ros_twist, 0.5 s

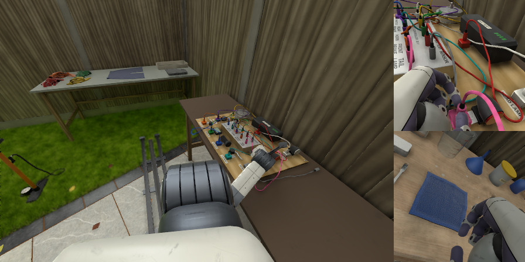R 392 -471 1064, 0 0 -100, 100 0 0, 6, tips 18 32 106, 18 62 108, 7 44 74, -10 40 66, -22 39 59. L 487 621 839, 67 14 -73, 17 -98 -4, 1, tips 19 -35 107, 20 -58 109, 6 -45 62, -11 -43 55, -22 -42 50. Base. Head 85 36. Camera 57 87 1430, 7 80 -59, 100 -9 0

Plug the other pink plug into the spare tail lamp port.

right_twist: {linear: {x: 0.000, y: 0.000, z: 0.000}, angular: {x: 0.00, y: 0.00, z: 0.00}}
right_gripper: {position: 0.007}
right_thumb: {thumb_x: 0.000, thumb_y: 0.000, thumb_z: 0.000}
right_index: {index_x: 0.000, index_y: 0.000, index_z: 0.000}
right_middle: {middle_x: 0.000, middle_y: 0.000, middle_z: 0.000}
right_ring: {ring_x: 0.000, ring_y: 0.000, ring_z: 0.000}
right_little: {little_x: 0.000, little_y: 0.000, little_z: 0.000}
left_twist: {linear: {x: 0.000, y: -0.001, z: 0.006}, angular: {x: 0.00, y: 0.00, z: 0.00}}
left_gripper: {position: 0.000}
left_thumb: {thumb_x: -0.003, thumb_y: 0.019, thumb_z: 0.011}
left_index: {index_x: -0.004, index_y: -0.015, index_z: 0.008}
left_middle: {middle_x: 0.000, middle_y: 0.002, middle_z: 0.007}
left_ring: {ring_x: 0.000, ring_y: 0.002, ring_z: 0.006}
left_little: {little_x: 0.001, little_y: 0.002, little_z: 0.003}
cmd_vel: {linear: {x: 0.000, y: 0.000}, angular: {z: 0.000}}
head: {pan: 0.00, tilt: 0.00}
